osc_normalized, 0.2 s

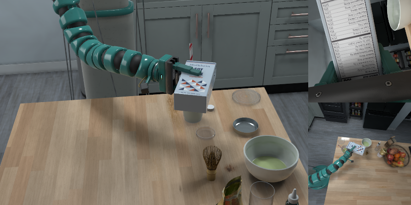R 762 315 218, 61 79 1, 2 0 -100, 57. Camera 1893 148 928, -83 3 -56, 6 100 -4

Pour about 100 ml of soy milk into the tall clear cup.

[0.000, 0.000, 0.000, 0.000, 0.000, 0.000, 0.16]
